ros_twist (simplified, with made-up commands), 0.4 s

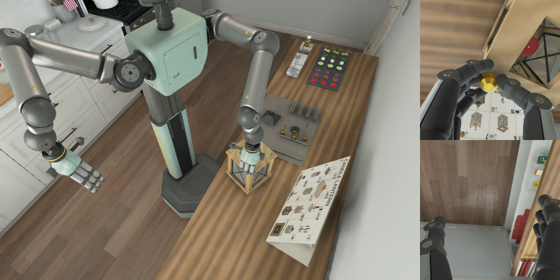R 201 -593 423, 1 0 -100, 91 41 1, 126, tips 0 -75 145, 23 74 147, 0 74 147, -23 74 147. L 553 -59 223, 1 0 -100, -23 97 0, 18, tips 0 18 144, 23 -4 145, 0 -18 147, -23 -9 146. Base. Camera 864 -557 1188, -45 40 -80, 72 69 -6

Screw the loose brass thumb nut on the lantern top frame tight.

right_twist: {linear: {x: 0.000, y: 0.000, z: 0.000}, angular: {x: 0.00, y: 0.00, z: 0.00}}
right_gripper: {position: 0.126}
right_thumb: {thumb_x: 0.000, thumb_y: 0.000, thumb_z: 0.000}
right_index: {index_x: 0.000, index_y: 0.000, index_z: 0.000}
right_middle: {middle_x: 0.000, middle_y: 0.000, middle_z: 0.000}
right_ring: {ring_x: 0.000, ring_y: 0.000, ring_z: 0.000}
left_twist: {linear: {x: 0.008, y: 0.014, z: 0.002}, angular: {x: 0.02, y: 0.01, z: -2.18}}
left_gripper: {position: 0.003}
left_thumb: {thumb_x: 0.000, thumb_y: -0.006, thumb_z: -0.003}
left_index: {index_x: 0.000, index_y: 0.005, index_z: 0.001}
left_middle: {middle_x: 0.000, middle_y: 0.006, middle_z: -0.002}
left_ring: {ring_x: 0.000, ring_y: 0.004, ring_z: -0.001}
cmd_vel: {linear: {x: 0.000, y: 0.000}, angular: {z: 0.000}}
